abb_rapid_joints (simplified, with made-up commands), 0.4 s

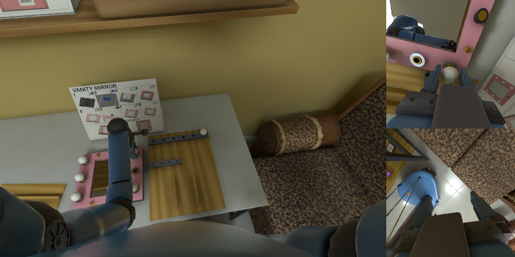R joints 99 -8 117 0 -109 -76, 32 -511 117, 0 0 -100, -40 -92 0, 94. L joints 14 7 93 0 -100 91, 467 314 78, 0 0 -100, 97 26 0, 47. Torso joints 772. Base. Camera 100 3 884, 54 3 -84, 5 -100 0
T_ROB_R: MoveAbsJ [99.2,-7.8,116.9,-0.2,-109.2,-75.7], v10, fine, tool0;
T_ROB_R: g_MoveTo 94.0;
T_ROB_L: MoveAbsJ [14.3,7.0,93.5,0.0,-100.5,90.9], v10, fine, tool0;
T_ROB_L: g_MoveTo 47.5;
Set_torso [771.5];
Set_base [0.0,0.0,0.0];

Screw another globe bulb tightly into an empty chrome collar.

T_ROB_L: MoveAbsJ [14.3,7.0,93.5,0.0,-100.5,138.4], v10, fine, tool0;
Set_base [0.1,0.1,0.0];
